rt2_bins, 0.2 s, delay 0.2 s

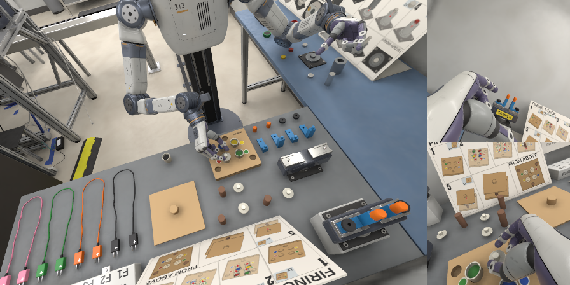R 605 -54 65, 45 62 -64, 81 -59 0, 12, tips 15 28 125, 15 66 126, 7 43 74, -10 41 66, -21 39 60. L 526 336 299, 61 -77 -19, -75 -49 -43, 62, tips 15 7 124, 15 -97 126, 6 -44 74, -10 -41 66, -22 -39 60. Base. Camera 939 -105 665, -54 4 -84, 27 95 -13

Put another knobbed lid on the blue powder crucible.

0 119 110 153 131 126 125 223 128 128 128 128 128 128 128 128 128 128 128 128 128 128 128 133 117 121 129 132 128 142 128 127 128 128 134 128 128 128 128 128 128 128 128 128 128 128 128 128
